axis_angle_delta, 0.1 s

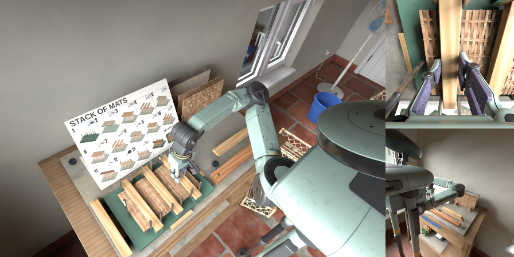R 509 171 81, 0 0 -100, -1 100 0, 29. Base. Camera 190 498 891, 43 -49 -76, -66 -75 11

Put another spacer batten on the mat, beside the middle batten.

position: 0.0 0.0 0.0; gripper: 4.2
base: 0.0 0.0 0.0
